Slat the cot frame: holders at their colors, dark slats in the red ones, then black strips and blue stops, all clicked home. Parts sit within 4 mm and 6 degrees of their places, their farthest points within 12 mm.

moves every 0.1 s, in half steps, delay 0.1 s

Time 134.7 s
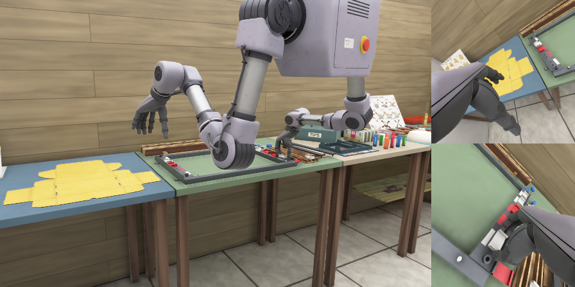C513 R589604649509599492443512581040t515518624i523574625m505572625r488543556l472540551e640543564 L451551518500600500568500426096t515512623i526395624m505394625r484394622l460398603e513551454

R500508498498496500500t501511499i500495500m500496499
R500502500498492500500t500499500i500501500m500501500
R500502498498490500500
R500500498498490500500i500501500m500501500
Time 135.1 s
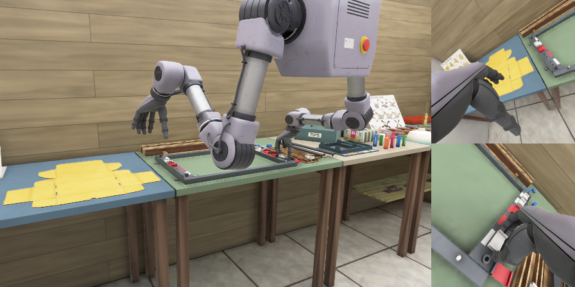C513 R589604649509599492440512579044t515515625i523575625m505572625r488543556l472540551e640543565 L451551518500600500568500426096t515512623i526395624m505394625r484394622l460398603e513551454

R500500498498490500500t500501500i500501500m500502500
R498498498498490500500t500498500i500502500m500503500
R500494498t500496500i500504500m500505500r500499503l500499502
R500490500t500498500i500505500m500506500r500499505l500499504
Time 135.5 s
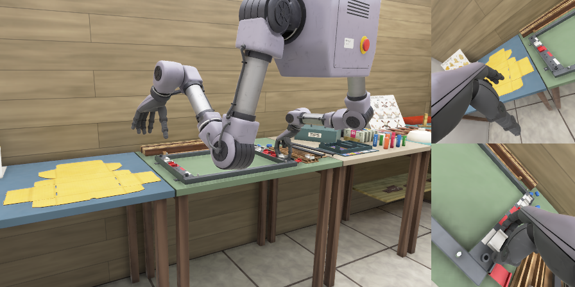C513 R588604649509599492435512575048t515514624i523578625m505575625r488543556l472540551e641542566 L451551518500600500568500426096t515512623i526395624m505394625r484394622l460398603e513551454

R500484500t500501500m500503500r500499505l500499504
R500480500500504500500i500501500r500499505l500499505
R504482492502508500500t500502500i500498500m500499500r500499505l500499504
R511488481502508502500i500497500r500499504l500499503
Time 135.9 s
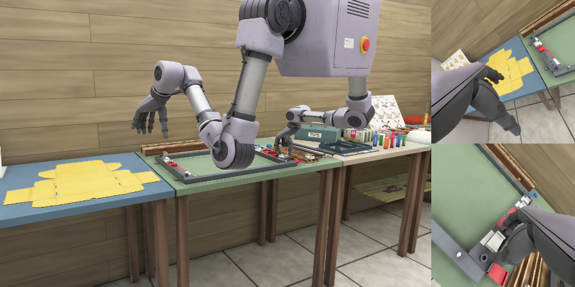C513 R589600649509599492437512576052t515514624i524582625m505579625r489541562l473538557e643542566 L451551518500600500568500426096t515512623i526395624m505394625r484394622l460398603e513551454

R518490465504510506500i500497500l500500502
R522490457506514508500l500500501
R516494469
R505498488
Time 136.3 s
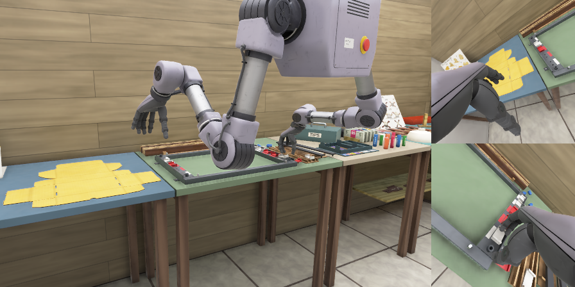C513 R592598642504600494443507582049t515514624i523579625m505579625r489540565l473538559e651540561 L451551518500600500568500426096t515512623i526395624m505394625r484394622l460398603e513551454

hold
R500502500500500500500
R500502498
hold
